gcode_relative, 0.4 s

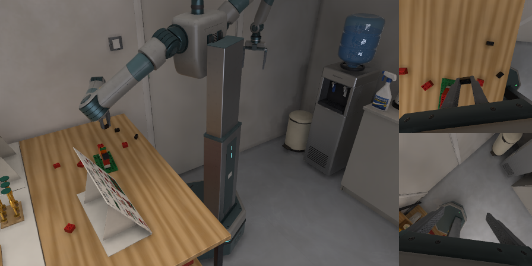R -42 -538 326, 0 0 -100, -95 -31 0, 128. L 454 358 146, 1 0 -100, -17 -99 0, 30. Base. Camera -821 1315 1030, 46 -71 -53, -84 -55 0

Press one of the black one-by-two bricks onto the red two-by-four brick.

T1 G91 G1 X-0.3 Y0.3 Z0.1
T2 G91 G1 X-52.7 Y73.7 Z6.4 A-0.1 B-0.2 C-13.2 S0.0
